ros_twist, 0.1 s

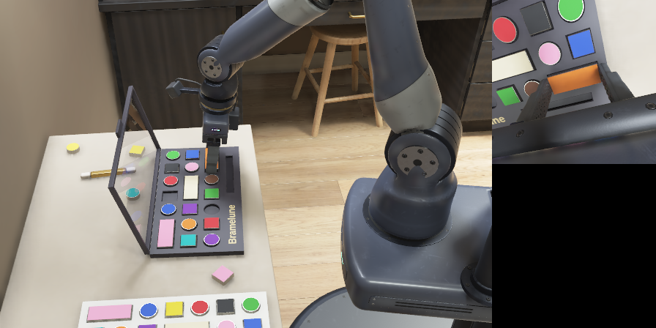R 446 -90 26, 12 2 -99, 17 -99 0, 66. Base. Camera 252 829 781, 10 -76 -64, -99 -13 -1

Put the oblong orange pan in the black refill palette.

twist: {linear: {x: 0.002, y: 0.003, z: -0.004}, angular: {x: 0.00, y: 0.00, z: 0.00}}
gripper: {position: 0.081}
cmd_vel: {linear: {x: 0.000, y: 0.000}, angular: {z: 0.00}}
